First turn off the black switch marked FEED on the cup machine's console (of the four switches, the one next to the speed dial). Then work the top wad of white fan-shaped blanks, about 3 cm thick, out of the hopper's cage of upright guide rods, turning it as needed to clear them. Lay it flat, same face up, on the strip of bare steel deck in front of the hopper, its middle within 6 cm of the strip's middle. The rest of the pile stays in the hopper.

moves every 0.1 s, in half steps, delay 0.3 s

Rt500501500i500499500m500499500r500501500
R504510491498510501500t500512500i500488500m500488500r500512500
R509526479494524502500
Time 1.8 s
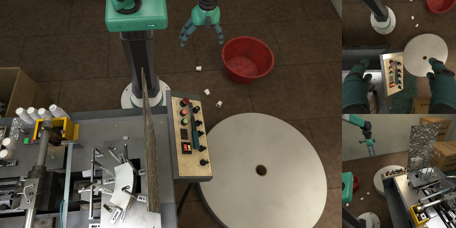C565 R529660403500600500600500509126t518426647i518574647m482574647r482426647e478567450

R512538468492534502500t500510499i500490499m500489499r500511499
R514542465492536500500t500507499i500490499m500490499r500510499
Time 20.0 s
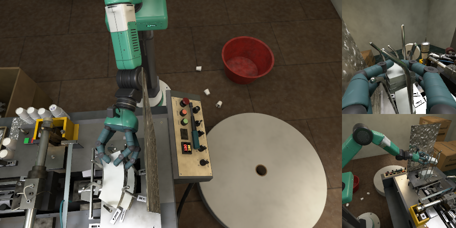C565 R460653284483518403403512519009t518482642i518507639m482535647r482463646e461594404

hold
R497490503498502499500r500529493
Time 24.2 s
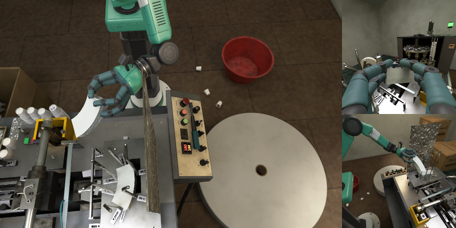C565 R447640324421506439439502579014t519480643i518510641m482534646r482464646e473584417

R492602525505528495500i500495498
R495604520505522495500t500501499i500499499m500471491r500531491
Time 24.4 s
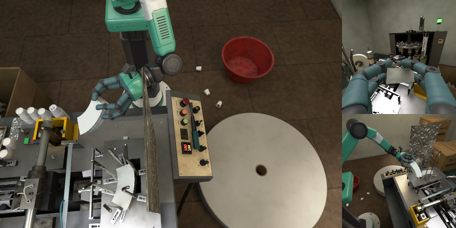C565 R445650327415509449449502586016t519479644i518511641m482534646r482463646e477590411

R497604513503512497500t500498500i500502501m500473492r500529492
R500604506501506498500t500497501i500504502m500475493r500527493
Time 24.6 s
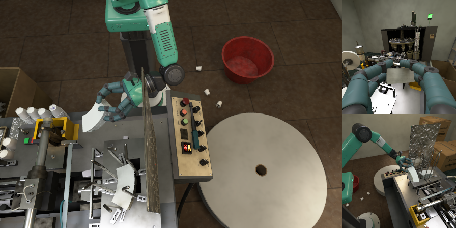C565 R444661331410512459459501591010t519481643i518508640m482534646r482464646e480597406

R501606502m500474493
R502602499t500502500i500499499m500470491r500531491
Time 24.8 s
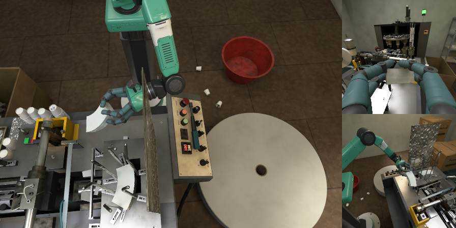C565 R444672333407514465465501594009t519481642i518507639m482534646r482464646e482605402

R509584502501500498500t500505499i500496498m500469490r500532491
R518566506502500493500
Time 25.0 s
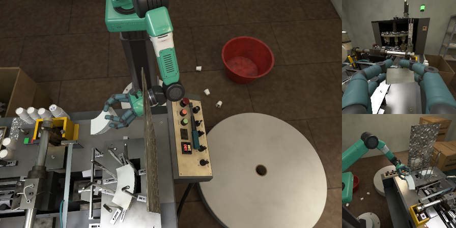C565 R444683333407515467467500594013t519480643i518509641m482534646r482464646e483612398

R523552510502500491500t500502499i500498500m500470491
R526550512504498491500t500499500i500502501m500473492r500529492
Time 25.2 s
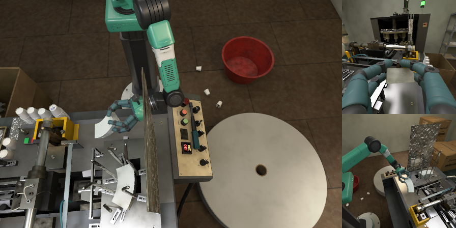C565 R444694333407515467467500594013t519480643i518509640m482534646r482464646e485620394

R530548511503498489500t500497501i500505502m500475493r500527493
R532546510505500488500i500506502m500477494r500525494
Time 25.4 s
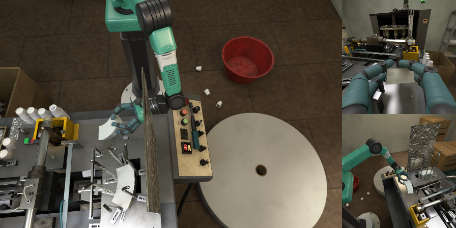C565 R446700334407518467467501594008t519482643i518506639m482534646r482464646e487625393

R527548509507500486500
R523548508505500486500t500500499i500501500m500476493r500526493
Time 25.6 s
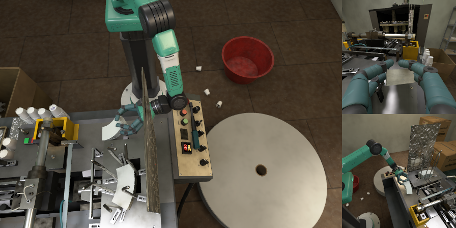C565 R449705335408521467466500594009t519482643i518507640m482534646r482464646e489628393

R512530505504500491500t500502499i500497499m500474493r500528493
R504510501t500504499i500495498m500472492r500530492
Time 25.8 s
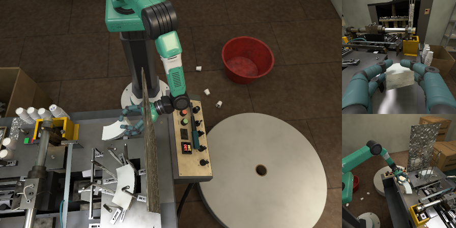C565 R453710336409526467466500594015t519480644i518511641m482534646r482464646e491630393

Rt500504499i500494498m500470491r500532491
R500500500t500502499i500498499m500472492r500530492
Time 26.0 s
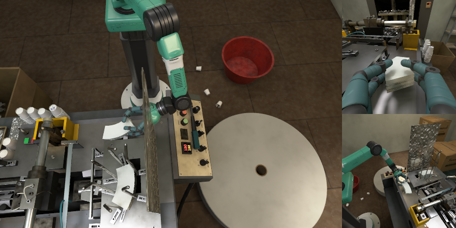C565 R455716337410530468466501594016t519480643i518512641m482533646r482464646e492632393

R501510502501500498500t500499500i500502501m500474493r500528493
R502526501503498495500t500496501i500506502m500477494r500525494
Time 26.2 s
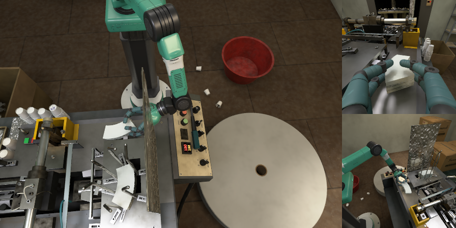C565 R455716337411531468466500594010t519482643i518508640m482533646r482464646e492633393

R504534501502498493500t500495501i500506502m500478494r500524494
R505536503502500491500
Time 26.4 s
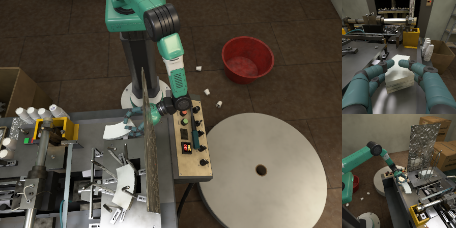C565 R455716337411532468466500594007t519483642i518507639m482533646r482464646e492633393

R505524503502500493500t500501500i500498499m500475493r500527493
R502510501t500506499i500493497m500470491r500532491
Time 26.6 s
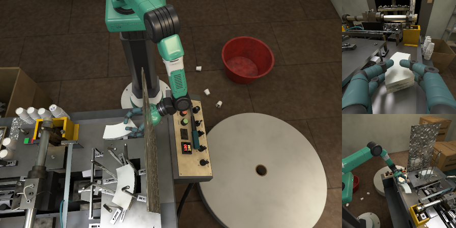C565 R455719337412534468466500594013t519481643i518510641m482533646r482464646e492634393

Rt500506498m500470490
R500500500t500503499m500470491
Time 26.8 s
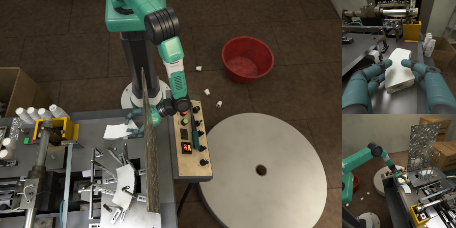C565 R456723338413536468466500594017t519479643i518512641m482533646r482464646e493635393

Rt500499500i500500501m500471491r500530491
Rt500495502i500506503m500477494r500525494
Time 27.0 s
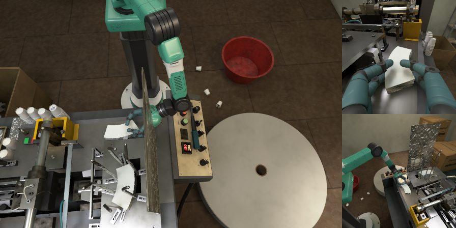C565 R456724338413537468465500594009t519483642i518508640m482533646r482464646e493636393

Rt500485504i500520507m500491499r500511499
Rt500477504i500532506m500506500r500496500
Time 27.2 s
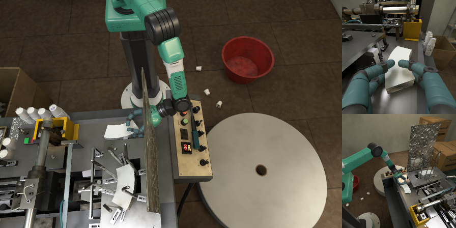C565 R456724338413537468465500594005t519484642i518506639m482533646r482464646e493636393

Rt500479503i500530505m500509501r500493501
Rm500510500r500492500
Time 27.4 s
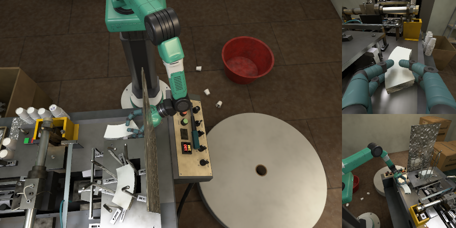C565 R456724338413537468465500594012t519481643i518509641m482534646r482464646e493636393

Ri500509500m500507500
Rm500502500r500498500
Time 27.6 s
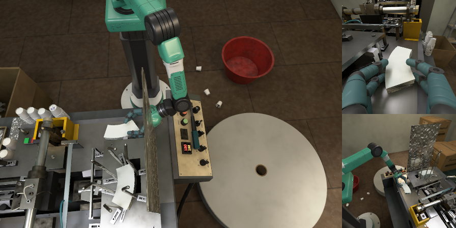C565 R456724338413537468465500594047t519466646i518529646m482536646r482463646e493636393

hold
R501482502r500501500
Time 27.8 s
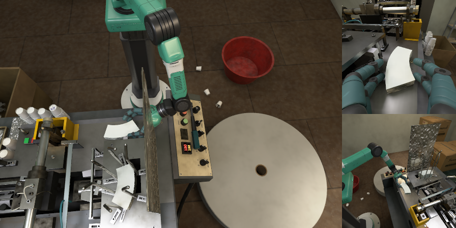C565 R456724338413537468465500594066t519458647i518541647m482543647r482457647e493636393

R501456504
R506434509
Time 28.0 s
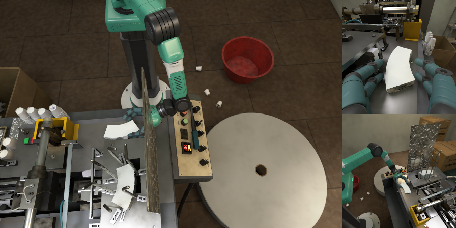C565 R456724338413537468465500594069t519457647i518542647m482544647r482456647e493636393

R512426513
R521422517
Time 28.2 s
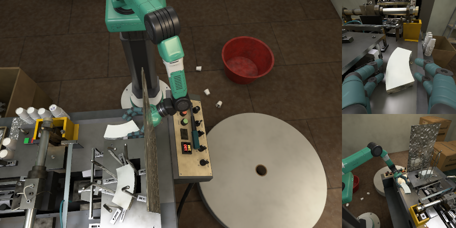C565 R456721338413537468465500594069t519457647i518543646m482543647r482457647e493635393

R526418520
R529416523
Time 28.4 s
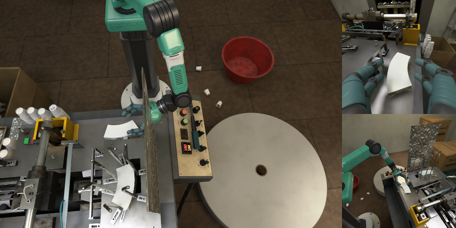C565 R457714339413537468465500594069t519457647i518543646m482543647r482457647e492629395

R529416523
R521440515
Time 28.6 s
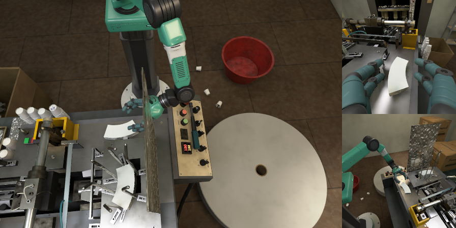C565 R459706341413537468465500594069t519457647i518543646m482543647r482457647e493622398

R508474506
hold
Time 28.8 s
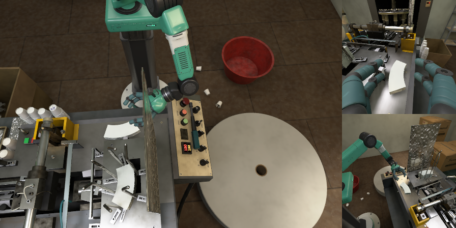C565 R462697343413537468465500594069t519457647i518543646m482543647r482457647e493615401

hold
hold
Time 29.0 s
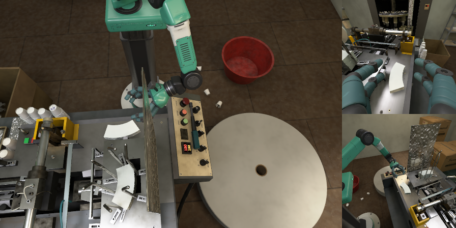C565 R464692345413537468465500594069t519457647i518543646m482543647r482457647e494609405

hold
hold
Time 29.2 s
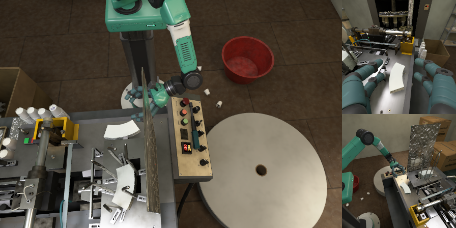C565 R464691344413537468465500594069t519457647i518543646m482543647r482457647e494609405

hold
hold
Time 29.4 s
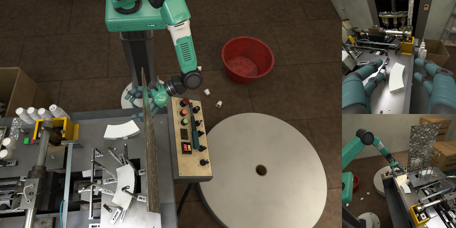C565 R464691345413537468465500594069t519457647i518543646m482543647r482457647e494609405

hold
hold
